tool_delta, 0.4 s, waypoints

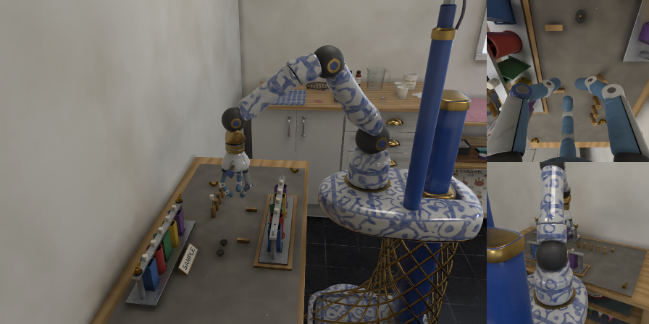R -45 651 1084, -1 100 0, -77 0 64, 27, tips 0 -21 147, 18 11 147, -19 11 147. Base. Camera 1681, -2 45 89, 100 4 0

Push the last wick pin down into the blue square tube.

R512611510500499500501t500500500i500500500m500500500 B500500500
